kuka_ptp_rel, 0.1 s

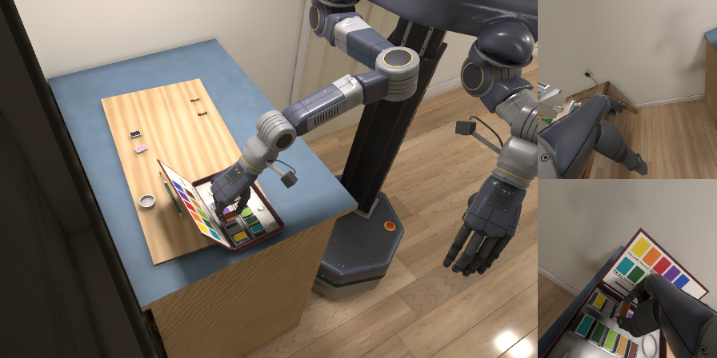R joints -49 94 105 80 -94 -39 -3, 616 -170 63, 0 0 -100, 89 -46 0, 14, tips 15 28 124, 15 67 126, 7 45 62, -10 43 56, -22 41 51. L joints 51 81 -50 95 60 -99 28, 537 282 246, 0 0 -100, -100 0 0, 96, tips 15 12 123, 21 -106 124, 4 -106 125, -13 -107 122, -28 -104 102. Torso joints 520. Base. Camera 1093 145 877, -58 -28 -76, -51 86 8

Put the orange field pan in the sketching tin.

R: PTP_REL {A1 -0.14, A2 -0.83, A3 -0.18, A4 -1.06, A5 -0.35, A6 -0.07, A7 1.56}
R: GRIP(0.0)
